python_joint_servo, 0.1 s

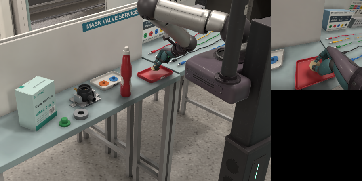R joints -31 84 -49 113 -25 -67 104, 544 -24 951, 23 49 -84, 90 -44 0, 1, tips 16 36 124, 17 57 126, 6 45 63, -10 43 56, -22 42 51. Torso joints 888. Base. Camera -786 1077 1784, 70 -51 -50, -58 -81 3
arm.servo_j([-0.545, 1.459, -0.861, 1.978, -0.437, -1.168, 1.809])
arm.gripper.move(0.001)
arm.move_thumb(0.016, 0.036, 0.124)
arm.move_index(0.017, 0.057, 0.126)
arm.move_middle(0.006, 0.045, 0.063)
arm.move_ring(-0.010, 0.043, 0.056)
arm.move_little(-0.022, 0.042, 0.051)
torso.move(0.888)
base.move(0.000, 0.000, 0.000)

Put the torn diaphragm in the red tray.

arm.servo_j([-0.540, 1.516, -0.839, 1.946, -0.388, -1.173, 1.801])
arm.gripper.move(0.000)
arm.move_thumb(0.019, 0.052, 0.118)
arm.move_index(0.019, 0.041, 0.120)
arm.move_ring(-0.011, 0.042, 0.056)
arm.move_little(-0.021, 0.041, 0.051)
